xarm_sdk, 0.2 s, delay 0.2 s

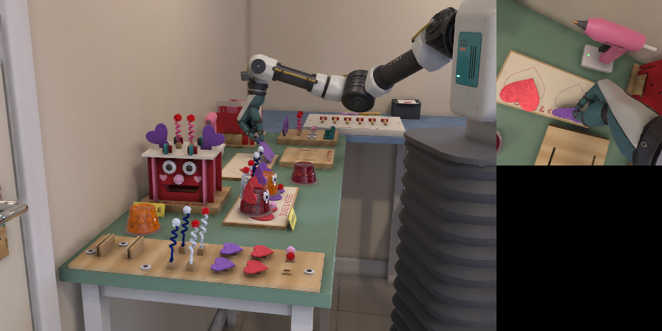R 421 -553 75, -39 40 -83, 73 -42 -54, 0, tips 15 41 125, 16 54 125, 7 46 63, -10 43 56, -22 41 51. Base. Camera 699 1040 434, -15 -95 -27, -99 15 0
arm.set_servo_cartesian([420.6, -553.5, 75.2, -147.0, -7.2, 55.2])
arm.set_gripper_position(0)
arm.move_thumb(14.9, 41.1, 124.6)
arm.move_index(16.3, 53.8, 125.4)
arm.move_middle(6.6, 45.6, 63.0)
arm.move_ring(-9.9, 42.8, 55.6)
arm.move_little(-21.7, 41.3, 50.6)
base.move(0.0, 0.0, 0.0)

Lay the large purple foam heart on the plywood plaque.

arm.set_servo_cartesian([420.5, -553.5, 75.3, -147.0, -7.2, 55.2])
arm.set_gripper_position(56)
arm.move_thumb(15.3, 28.7, 124.3)
arm.move_index(15.2, 65.6, 125.1)
arm.move_middle(6.6, 44.6, 64.9)
arm.move_ring(-9.9, 41.9, 57.4)
arm.move_little(-21.5, 41.3, 52.1)
base.move(-0.1, -0.1, 0.0)
